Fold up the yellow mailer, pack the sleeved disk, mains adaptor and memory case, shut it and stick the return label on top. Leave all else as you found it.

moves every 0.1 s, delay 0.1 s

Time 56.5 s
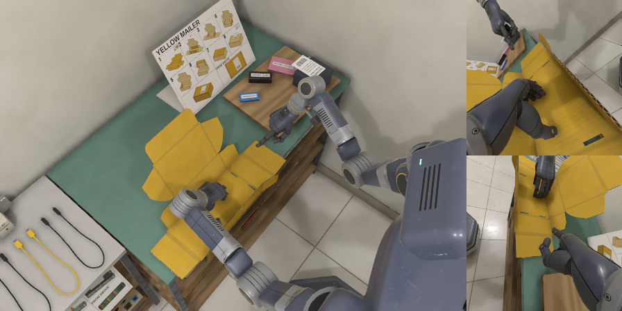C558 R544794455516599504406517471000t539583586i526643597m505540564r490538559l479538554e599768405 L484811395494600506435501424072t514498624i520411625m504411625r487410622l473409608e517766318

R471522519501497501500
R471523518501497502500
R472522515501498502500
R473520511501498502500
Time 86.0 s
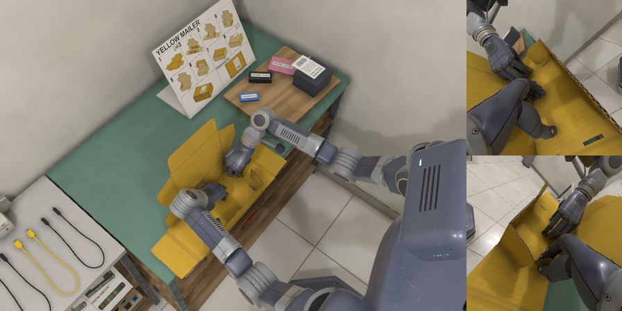C558 R505808425492600506434499425000t514538624i522551626m505552624r488553622l472553609e588764407 L484811395494600506435501424071t513497624i521411625m504411625r487410622l473409608e517766318

R503515498
R502516499t505514496i498491497r501497499
R502514499
Rt503514495m500498499r500498499l498500500
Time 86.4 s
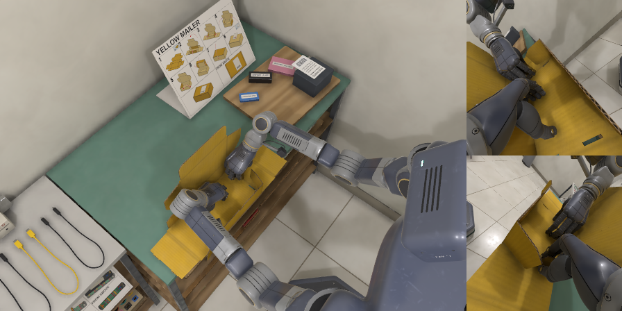C558 R506810424491599506434499424000t513538624i521550626m505552624r488552621l474553609e590765406 L484811395494600506435501424071t513497624i520411625m504411625r487410622l473409608e517766318

hold
hold
L499492496498496499500
L496471495498493499500
L495453493500492500500t501500500i500500501m500499500
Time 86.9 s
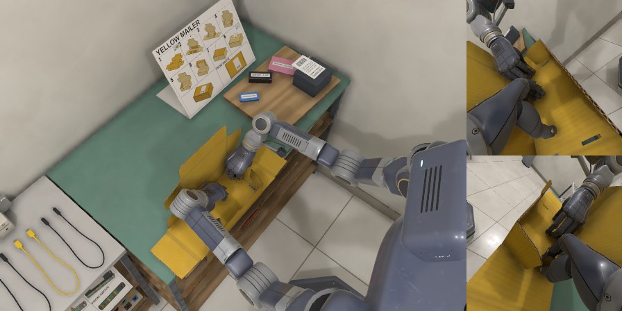C558 R506811424492599506434499425000t513538624i520550625m505552624r487552621l474553609e590765406 L484810394495600504436500423070t514496624i521411625m504411625r487410622l473409608e517767317

L499452487500491500500
L498460479499491499500
L494468473498490499500
L487478467497489499500
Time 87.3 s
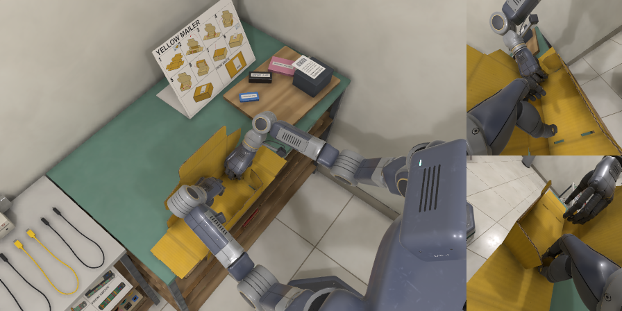C558 R506811424492599506434499425000t513538624i520550625m505552624r487552621l474553609e590765406 L483791388495600504447500415070t515495624i521411626m504410625r487410622l473409608e517768316

L482487461497488498500
L478493457496488498500
L477495456495488499500e497503490
L475499458495488499500e496501492
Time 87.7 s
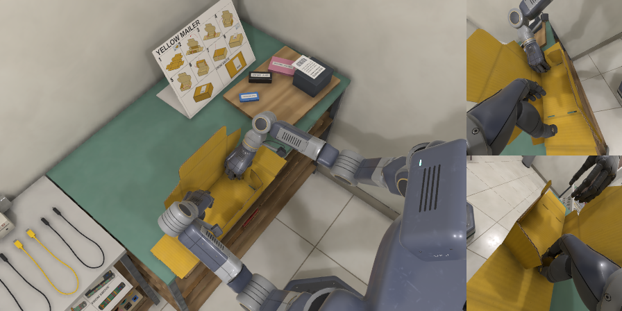C558 R506811424492599506434499425000t513538624i520550625m505552624r487552621l474553609e590765406 L476784371496600499463498407070t515495624i521411626m504410625r487410622l473409608e516770310

L472503462494489499500
L467508468493491500500
L463513473493493501500
L460517476493493501500
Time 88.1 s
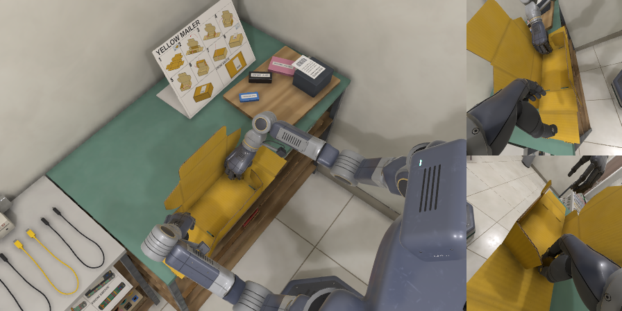C558 R506811424492599506434499425000t513538624i520550625m505552624r487552621l474553609e590765405 L463785354498600490479490403070t515495624i521411626m504410625r487410622l473409608e513770307

L459519478493494501500
L459520479493495502500
L462519480493495502500
L477511487
